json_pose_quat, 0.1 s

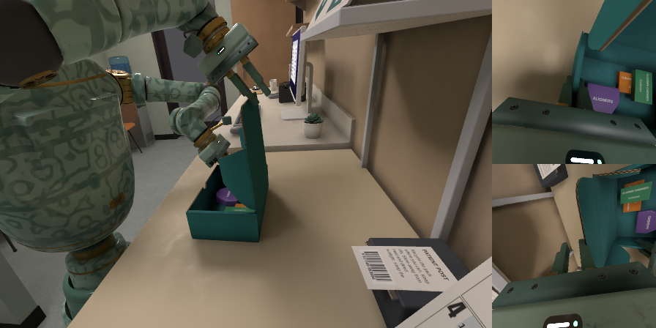R 584 -10 287, 58 0 -81, -81 1 -58, 20. L 493 110 49, 64 0 -77, -1 -100 0, 9. Base. Camera 650 -502 364, -19 89 -42, 98 17 -9
{"right": {"position": [0.584, -0.010, 0.287], "rotation": [0.216, -0.671, 0.676, -0.215], "gripper": 0.020}, "left": {"position": [0.493, 0.110, 0.049], "rotation": [0.000, 0.940, -0.003, 0.341], "gripper": 0.009}, "base": [0.000, 0.000, 0.000]}

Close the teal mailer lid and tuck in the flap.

{"right": {"position": [0.562, -0.010, 0.283], "rotation": [0.170, -0.687, 0.687, -0.164], "gripper": 0.023}, "left": {"rotation": [0.000, 0.940, -0.002, 0.342], "gripper": 0.000}}
